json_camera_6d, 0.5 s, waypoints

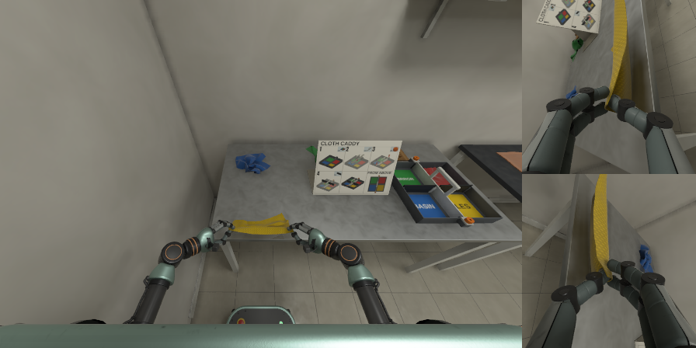R 131 234 727, -67 -14 73, -1 -98 -19, 0, tips 0 -6 147, 12 6 148, -12 4 147. L -129 230 727, 67 -14 73, 0 98 19, 0, tips 0 6 143, 12 -7 145, -12 -7 145. Base. Head 0 49. Camera 1610, 0 -66 -75
{"right": {"position": [0.131, 0.234, 0.727], "rotation": [-0.744, 0.133, -0.655, -0.006, -0.981, -0.193], "gripper": 0.000, "thumb": [0.000, -0.006, 0.147], "index": [0.012, 0.006, 0.148], "middle": [-0.012, 0.004, 0.147]}, "left": {"position": [-0.129, 0.230, 0.727], "rotation": [0.741, 0.129, -0.659, 0.000, 0.981, 0.193], "gripper": 0.000, "thumb": [0.000, 0.006, 0.143], "index": [0.012, -0.007, 0.145], "middle": [-0.012, -0.007, 0.145]}, "base": [0.000, 0.000, 0.000], "head": [0.000, 0.849]}

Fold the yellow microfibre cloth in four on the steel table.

{"right": {"position": [0.131, 0.174, 0.670], "rotation": [-0.742, -0.057, -0.667, -0.002, -0.996, 0.087], "gripper": 0.000, "thumb": [0.000, 0.014, 0.136], "index": [0.012, -0.010, 0.140], "middle": [-0.012, -0.010, 0.140]}, "left": {"position": [-0.129, 0.171, 0.671], "rotation": [0.739, -0.056, -0.671, 0.004, 0.997, -0.079], "gripper": 0.000, "thumb": [0.000, 0.004, 0.142], "index": [0.012, -0.004, 0.144], "middle": [-0.012, -0.004, 0.144]}, "base": [0.000, 0.000, 0.000], "head": [0.000, 0.849]}
